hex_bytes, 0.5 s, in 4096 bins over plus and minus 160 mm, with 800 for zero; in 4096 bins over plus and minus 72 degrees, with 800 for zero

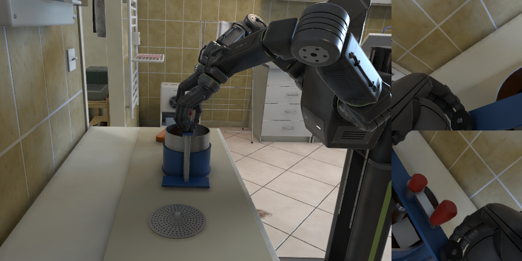R -11 278 1055, 2 100 1, -93 2 -38, 20, tips 12 24 104, 17 57 105, 3 56 105, -10 52 102, -23 53 92. L -9 278 857, 2 100 1, 93 -2 37, 20, tips 10 -23 104, 18 -56 105, 3 -56 105, -10 -52 102, -24 -54 92. Base. Camera 1275, 1 32 95, 100 -4 0

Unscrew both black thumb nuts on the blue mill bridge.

7F17FA7FD7FA7FC6F4AD57F37228378068B08207FA85180B80082D8007FE83780080D7FF7F78038036E4AF07C78E58308077508217FA79E80F8007D78007FF7CC800800800800
